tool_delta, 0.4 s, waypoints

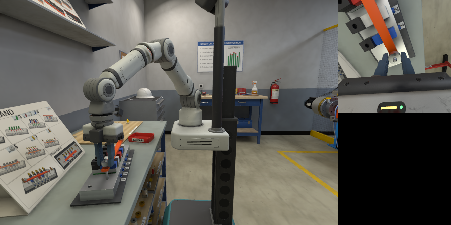R -203 247 523, 0 100 0, 97 0 -22, 27. Base. Camera 347, 0 18 98, 100 2 0

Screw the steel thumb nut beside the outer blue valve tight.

R500499500500500499515 B500500500
